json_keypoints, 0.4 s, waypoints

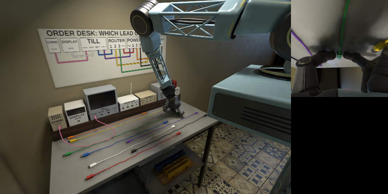R 594 -297 807, -1 -49 -87, 99 -16 7, 19, tips 0 -22 157, 30 126 156, 0 20 160, -30 125 157. Base. Camera 67 530 1366, 68 -62 -40, -68 -73 -2
{"arm": {"points": [595.9, -238.2, 911.5, 575.3, -294.0, 805.6, 613.5, -300.1, 808.4], "thumb": [0.0, -21.8, 157.1], "index": [30.3, 126.1, 155.7], "middle": [0.0, 20.2, 160.3], "ring": [-30.3, 125.0, 156.7]}, "base": [0.0, 0.0, 0.000]}

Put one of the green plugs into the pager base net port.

{"arm": {"points": [596.2, -238.1, 913.5, 580.5, -294.9, 808.0, 608.3, -299.2, 810.0], "thumb": [0.0, -17.8, 158.1], "index": [30.3, 125.1, 156.7], "middle": [0.0, 13.6, 160.3], "ring": [-30.3, 124.9, 156.8]}, "base": [0.2, 0.0, 0.000]}
